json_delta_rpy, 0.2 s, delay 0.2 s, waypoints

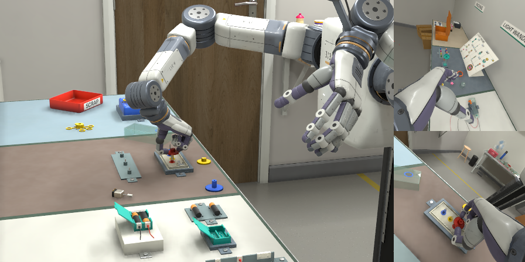R 470 -258 32, 4 -13 -99, -97 -26 0, 15, tips 16 26 107, 17 66 108, 6 45 62, -10 43 56, -22 42 50. L 446 473 350, 77 -12 -63, 2 -98 21, 96, tips 15 12 123, 21 -106 124, 4 -106 125, -13 -107 122, -28 -104 102. Base. Camera 853 1369 652, -25 -92 -31, -96 26 1

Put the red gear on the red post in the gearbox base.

{"right": {"position": {"x": 1.8, "y": 1.7, "z": -3.7}, "grip": 0.00, "thumb": {"thumb_x": 0.7, "thumb_y": 4.7, "thumb_z": -2.9}, "index": {"index_x": 0.9, "index_y": -6.2, "index_z": -2.9}, "middle": {"middle_x": 0.0, "middle_y": 0.0, "middle_z": -0.1}, "ring": {"ring_x": -0.3, "ring_y": -0.6, "ring_z": 0.2}, "little": {"little_x": 0.4, "little_y": 0.0, "little_z": -0.1}}, "base": {"forward": 0.0, "left": -0.3, "turn_left": 0.0}}
